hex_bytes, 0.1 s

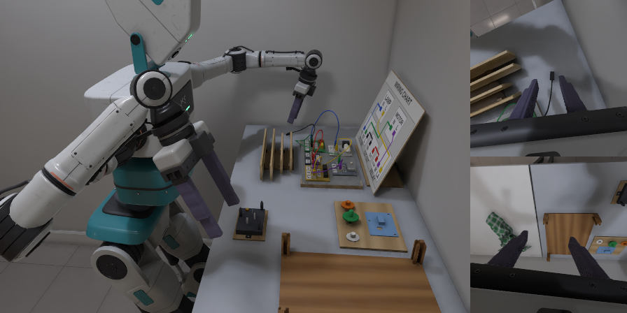R -42 422 567, 41 90 -13, 31 0 95, 89. L 211 611 1467, -28 95 11, 39 1 92, 45. Base. Camera 699, -2 47 88, 100 5 0

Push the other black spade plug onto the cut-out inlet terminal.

8008008008008008004E17EB8158317F485E80FA57800800800
